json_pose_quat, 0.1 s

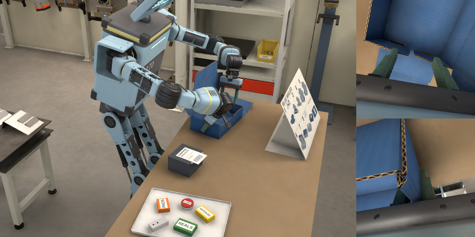R 429 -125 31, -47 11 -87, -21 -98 -1, 18. L 477 116 84, -1 -25 -97, -100 10 -1, 66. Base. Camera 961 -1820 1148, -32 80 -51, 93 37 0
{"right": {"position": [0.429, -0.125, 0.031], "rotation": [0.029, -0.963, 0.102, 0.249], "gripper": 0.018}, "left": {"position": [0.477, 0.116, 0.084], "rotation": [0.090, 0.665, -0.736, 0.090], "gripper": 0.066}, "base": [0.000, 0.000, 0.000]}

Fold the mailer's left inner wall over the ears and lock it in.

{"right": {"position": [0.429, -0.129, 0.032], "rotation": [0.026, -0.964, 0.103, 0.244], "gripper": 0.009}, "left": {"position": [0.476, 0.117, 0.077], "rotation": [0.088, 0.666, -0.736, 0.087]}}
